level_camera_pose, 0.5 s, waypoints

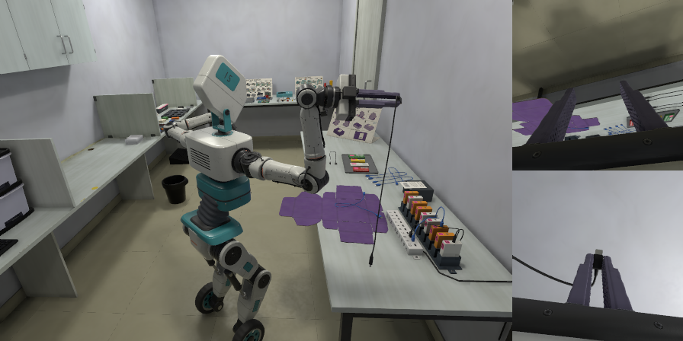R 398 192 897, 99 9 -7, 11 -82 57, 15. L -124 647 1855, 56 82 -14, 25 0 97, 70. Base. Camera 860, -2 40 91, 100 6 0
R600548474599509493511418557015 L469662714556582486525500597070 B500500500

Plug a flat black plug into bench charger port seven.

R604560479599514492515424564000
